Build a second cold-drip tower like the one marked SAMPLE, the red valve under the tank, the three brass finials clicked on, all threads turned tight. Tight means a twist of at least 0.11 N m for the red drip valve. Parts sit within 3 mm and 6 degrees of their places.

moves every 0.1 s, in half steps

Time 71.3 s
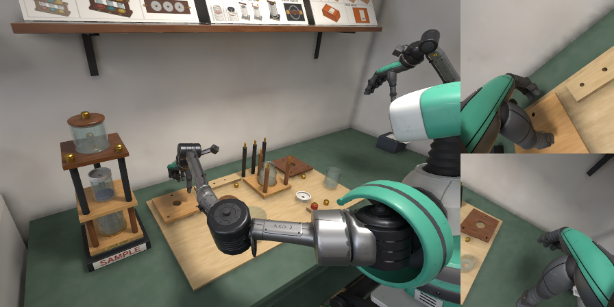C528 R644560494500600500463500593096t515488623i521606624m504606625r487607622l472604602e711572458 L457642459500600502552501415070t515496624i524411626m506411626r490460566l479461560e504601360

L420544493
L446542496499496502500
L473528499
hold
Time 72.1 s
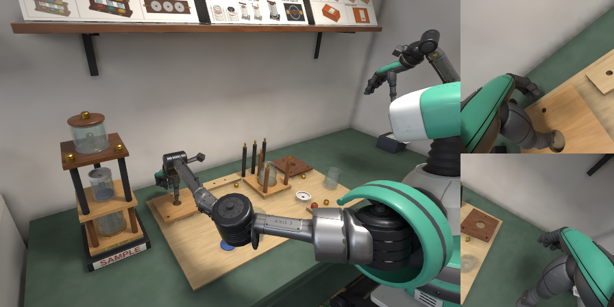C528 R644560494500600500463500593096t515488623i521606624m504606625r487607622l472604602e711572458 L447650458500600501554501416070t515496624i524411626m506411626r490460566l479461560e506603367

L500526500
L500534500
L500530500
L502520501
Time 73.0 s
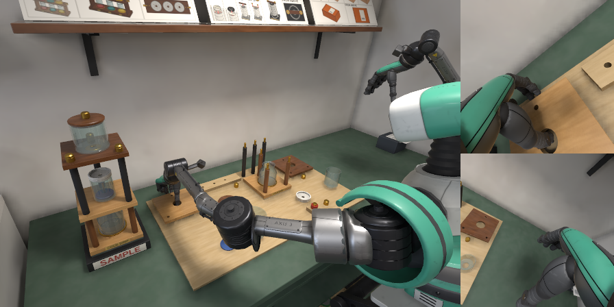C528 R644560494500600500463500593096t515488623i521606624m504606625r487607622l472604602e711572458 L448656458500600501554501416068t515494624i524411626m506412626r490460566l479461560e507605367

Lt500489500i500510500m500512500
Lt500502500i500510500m500501500
Lt500495499i500501499m500503498
Lt501481498i499505499m500508497r500499498l500500498
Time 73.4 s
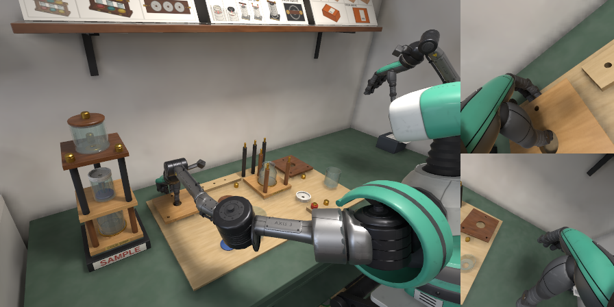C528 R644560494500600500463500593096t515488623i521606624m504606625r487607622l472604602e711572458 L447656458500600501554501416056t515491625i524421626m506420626r490460566l479461560e507605367

Lt502467494i499509498m500513496r500500497l501500497
L500494500t503467493i499513498m500515496
L504470499t503467493i499516498m500518496r500500497l501499497
L512444502r500500497
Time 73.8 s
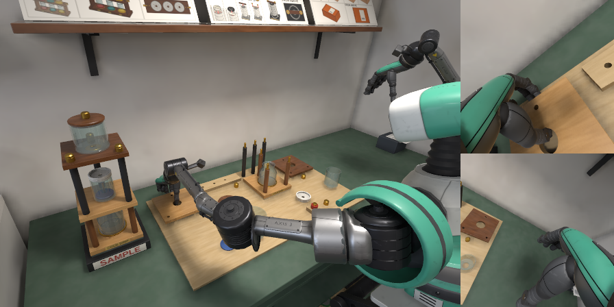C528 R644560494500600500463500593096t515488623i521606624m504606625r487607622l472604602e711572458 L448655458500600501554501416053t516487624i524419625m506419625r490460563l479461557e507605367

L533420507l500500498
L557416513t502467492r500500497l500500498
L579422521
L593436524r500499497l500499498e492478487
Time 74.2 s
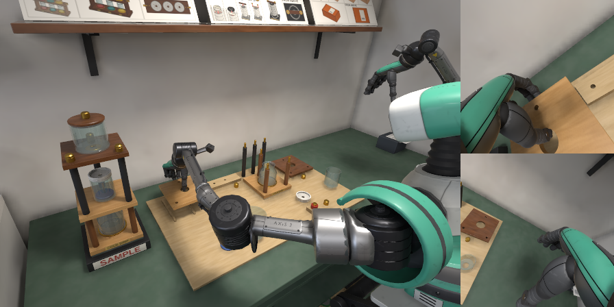C528 R644560494500600500463500593096t515488623i521606624m504606625r487607622l472604602e711572458 L457639461499600501554502416053t516487625i524420625m506420625r491460559l479460554e505601363

L601444526
L599442526
L597436525r499499499l500499498
L593434526
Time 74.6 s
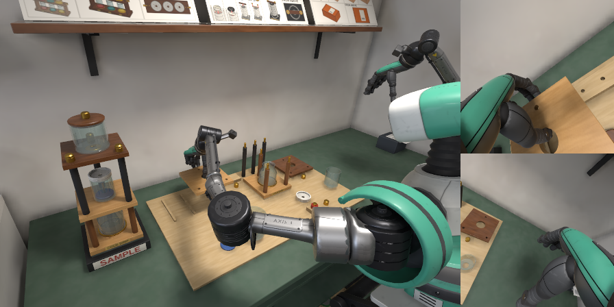C528 R644560494500600500463500593096t515488623i521606624m504606625r487607622l472604602e711572458 L474630466499600501554502416053t516487625i524420625m506420625r491459557l479459553e504598363

L591436529
L591440536r500499499
L595452543e517476548
L600466547e522478554
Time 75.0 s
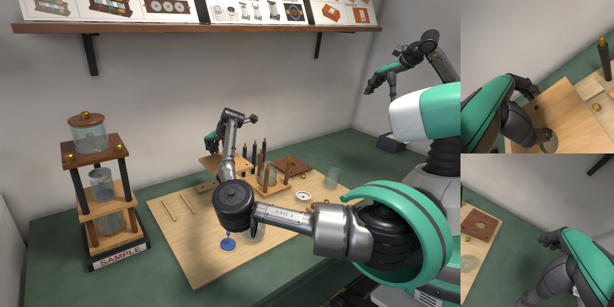C528 R644560494500600500463500593096t515488623i521606624m504606625r487607622l472604602e711572458 L495617473500600501554501416053t516487625i524420625m506420625r490458556l478458551e506594370

L601478552e529484558
L602482554e534488560
L602486554e539488564
L602492554e544488564
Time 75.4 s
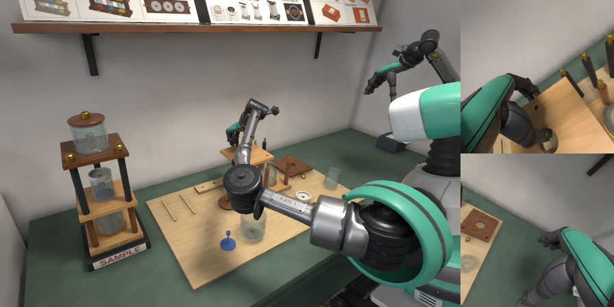C528 R644560494500600500463500593096t515488623i521606624m504606625r487607622l472604602e711572458 L515613484500600501554501416053t516487625i524420625m506420625r490458556l478458551e513591382

L602496554
L597500555
L581510543
L559520531
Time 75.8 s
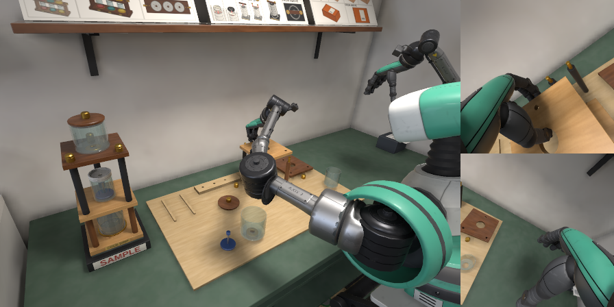C528 R644560494500600500463500593096t515488623i521606624m504606625r487607622l472604602e711572458 L534614495500600501554501416053t516487625i524420625m506420625r490458556l478458551e523589395

L530516517
hold
hold
hold
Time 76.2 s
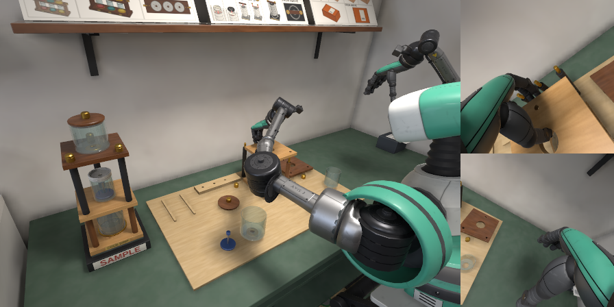C528 R644560494500600500463500593096t515488623i521606624m504606625r487607622l472604602e711572458 L538616497500600501554501416053t516487625i524420625m506420625r490458556l478458551e525590397

hold
hold
L500500500498502499500
L500502500496502501500
L502506501
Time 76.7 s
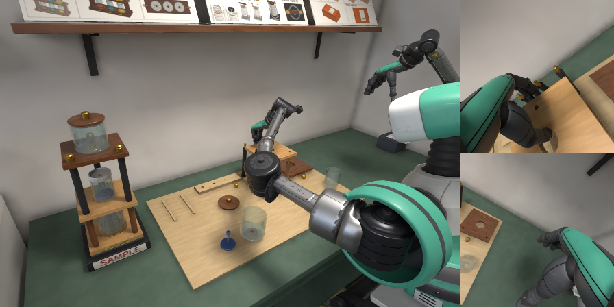C528 R644560494500600500463500593096t515488623i521606624m504606625r487607622l472604602e711572458 L538617497500600500553500415053t516487625i524420625m506420625r490458556l478458551e525590397

L502508501497502501500
L502512501
L501514498
L501510498
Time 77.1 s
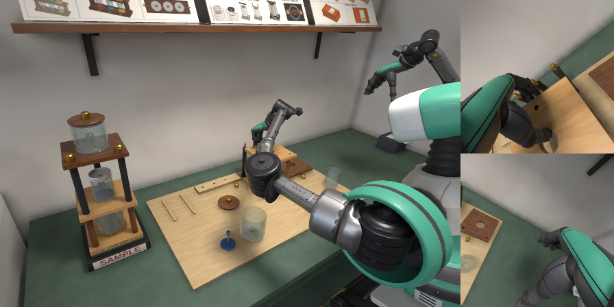C528 R644560494500600500463500593096t515488623i521606624m504606625r487607622l472604602e711572458 L538619497499600499552499415053t516487625i524420625m506420625r490458556l478458551e526591397

hold
hold
hold
L500510500
L500520500t501467492r500499500
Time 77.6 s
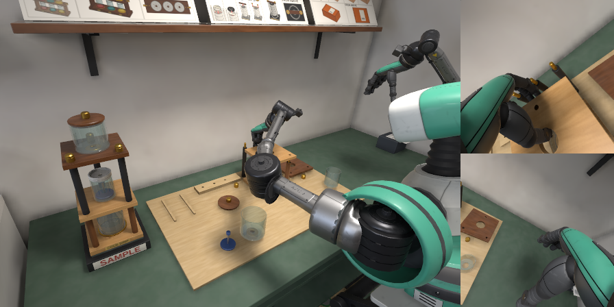C528 R644560494500600500463500593096t515488623i521606624m504606625r487607622l472604602e711572458 L538620497499600499552500415053t516487625i524420625m506420625r490458556l478458551e525592397

L499528497
L499522497
L501514498
hold
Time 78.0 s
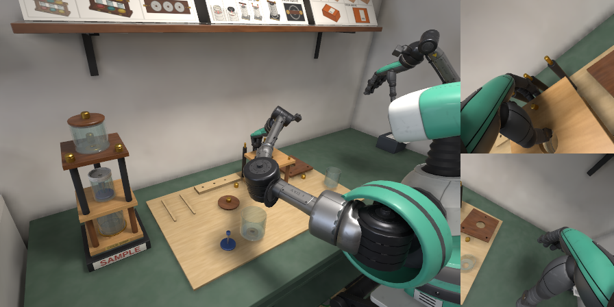C528 R644560494500600500463500593096t515488623i521606624m504606625r487607622l472604602e711572458 L538625497499600499552499415053t515487625i524420625m506420625r490457556l478458551e525594397

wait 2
Lt501475495i499511498m499513497
Lt500491499i500504499m500505499
Lt500501500i500499500m500499500
Lt500501500i500499500
Lt500501500i500498500m500498500
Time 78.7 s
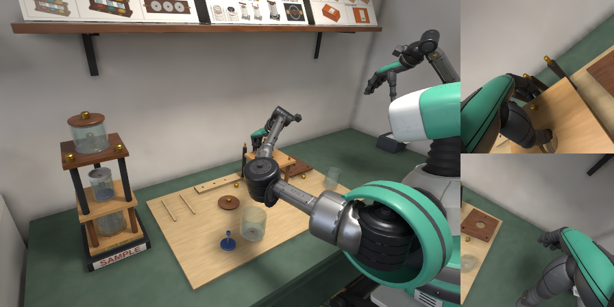C528 R644560494500600500463500593096t515488623i521606624m504606625r487607622l472604602e711572458 L538625497499600499552499415056t515489624i524418625m506419625r490457556l478458551e525594397

Lt500501500i500498500m500498500
Lt500506500i500494500m500494500r500501501l500501501
Li500494500m500494500r500500503
L500500500t500503500i500497500m500497500r500502506l500502505
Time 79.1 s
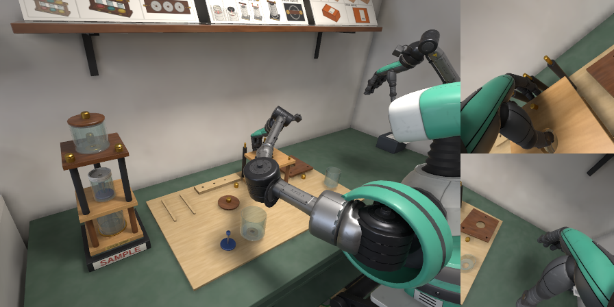C528 R644560494500600500463500593096t515488623i521606624m504606625r487607622l472604602e711572458 L538625497499600499552499415066t515494625i524413625m506413626r490458557l478459552e525594397

Lr500501504
L500496500t500499500i500501500r500503504
L503476499t500499500r500502503l501501503e500482500
L507456498500502500500t500503500i500497500m500497500r500501503
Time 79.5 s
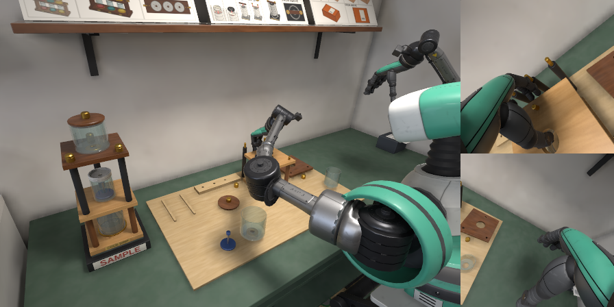C528 R644560494500600500463500593096t515488623i521606624m504606625r487607622l472604602e711572458 L538623497499600499552499415067t515494624i524413625m506413626r490461563l479461557e525593397

L532450492500510500500t500505500i500495500m500495500r500500502l501501502
L562458485500520500500r500500502l500500502
L589470480502528501500r500500502
L602478480502532501500
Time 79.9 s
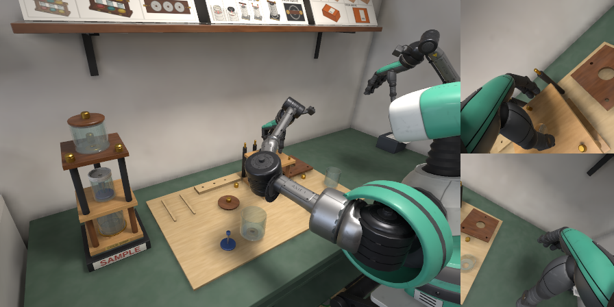C528 R644560494500600500463500593096t515488623i521606624m504606625r487607622l472604602e711572458 L551615494499600500540500408076t515499625i524408625m506408626r490460566l479462559e526590397

L610490481501534498500
L611498483501532498500e518500515
L608514488501526498500
L607526490500524500500
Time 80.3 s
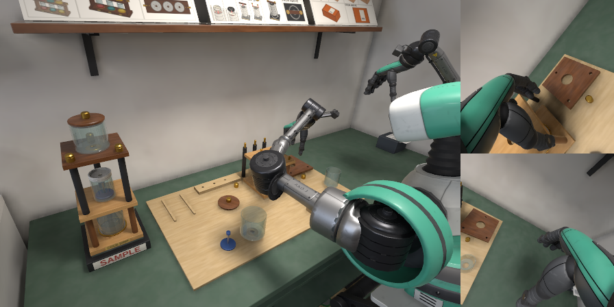C528 R644560494500600500463500593096t515488623i521606624m504606625r487607622l472604602e711572458 L573616492499600501520501402076t515499625i524408625m506408626r490460566l479461559e529591400

L606534492498522499500
L606536492499522497500
L604534492501522498500
L605534490501522498500e539512522
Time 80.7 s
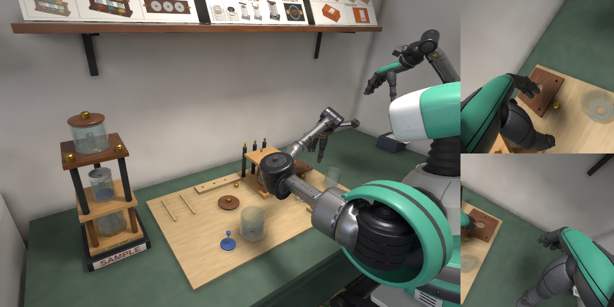C528 R644560494500600500463500593096t515488623i521606624m504606625r487607622l472604602e711572458 L594623490500600500505500400076t515499625i524408625m506408626r490460566l479461559e537595405

L605536490501522498500e541506523
L600540492501522498500e540492520
L578544493501516498500e529484514
L553540495503510499500e518482508
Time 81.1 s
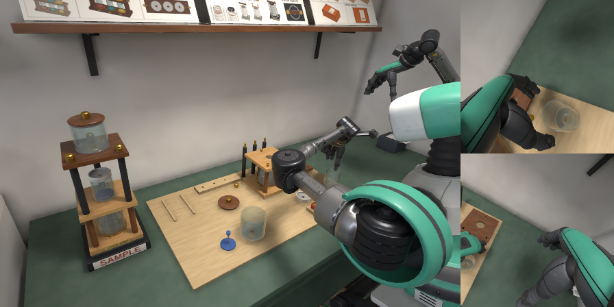C528 R644560494500600500463500593096t515488623i521606624m504606625r487607622l472604602e711572458 L613631489500600500492500400076t515499625i524408625m506408626r490460566l479461559e544594409

L525528496500506500500e506492502
hold
hold
hold
hold
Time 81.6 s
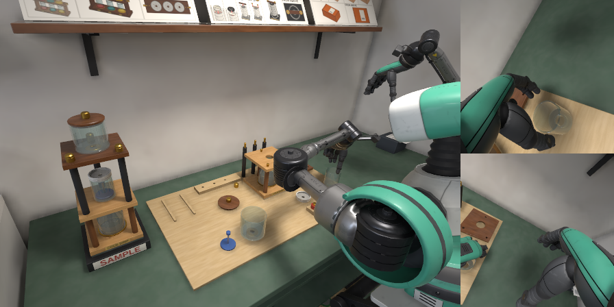C528 R644560494500600500463500593096t515488623i521606624m504606625r487607622l472604602e711572458 L615634489500600500490500401076t515499625i524408625m506408626r490460566l479461559e546592410

L500516500e496494499
L499532497e494490498
L496540499e494498498
L498534499e497508497
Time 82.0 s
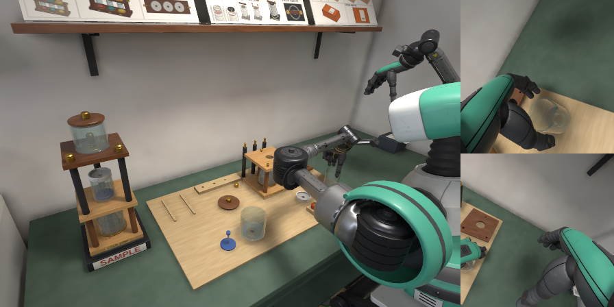C528 R644560494500600500463500593096t515488623i521606624m504606625r487607622l472604602e711572458 L614639489500600500490500401076t515499625i524408625m506408626r490460566l479461559e545591410

L501522498e497510497
L501508498e497504497
hold
Lt500498500i500504500m500503500
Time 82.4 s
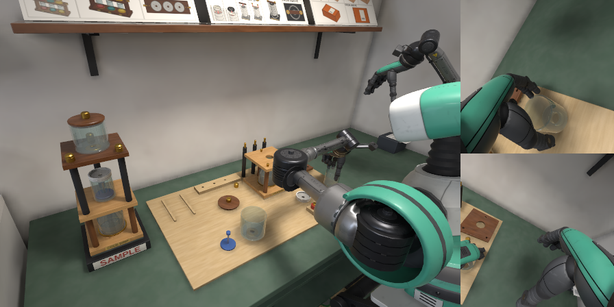C528 R644560494500600500463500593096t515488623i521606624m504606625r487607622l472604602e711572458 L614642488500600500490500401076t515499625i524408625m506408626r490460566l479461559e545593410

Lt500492500i500509500m500508500
Lt500489500i500513500m500512500
Lt500489500i500506500m500510500
Lt500497500i500505500m500505500
